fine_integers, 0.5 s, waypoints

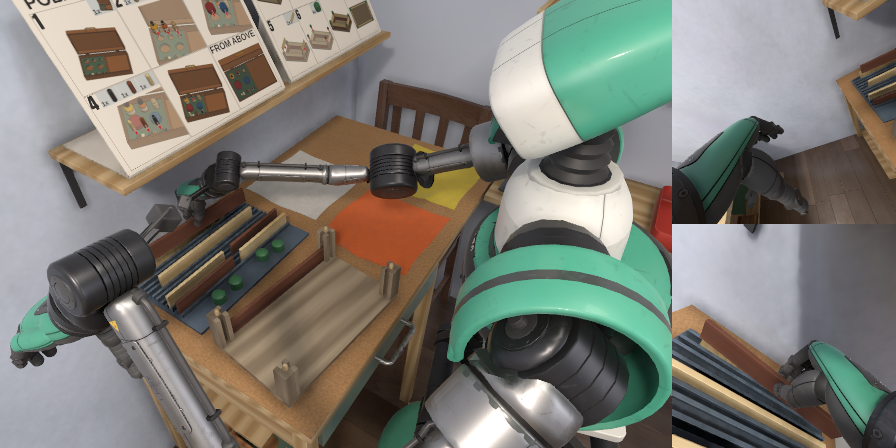R 732 -148 890, 13 -5 -99, 96 -25 14, 2, tips 16 40 124, 21 58 127, 4 57 126, -13 62 121, -28 63 109. L 522 322 1111, 0 0 -100, -100 0 0, 96, tips 15 12 123, 21 -106 124, 4 -106 125, -13 -107 122, -28 -104 102. Base. Camera 146 525 1585, 25 -72 -65, -94 -33 0
73226,-14840,89018,23930,18457,1155,233,1623,4016,12450,2061,5833,12704,436,5664,12574,-1281,6188,12123,-2797,6347,10941,52181,32166,111092,-22180,22214,-11,9600,1502,1198,12309,2112,-10567,12423,401,-10620,12530,-1257,-10690,12154,-2817,-10437,10222,0,0,0

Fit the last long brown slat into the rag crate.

56820,-9209,94513,23355,18807,2195,0,1746,6052,11582,2008,4749,12357,479,4631,12068,-1282,6182,12125,-2793,6403,10942,52176,32158,111097,-22178,22213,-12,9600,1502,1198,12309,2112,-10567,12423,401,-10620,12530,-1257,-10690,12154,-2817,-10437,10222,20,-10,4
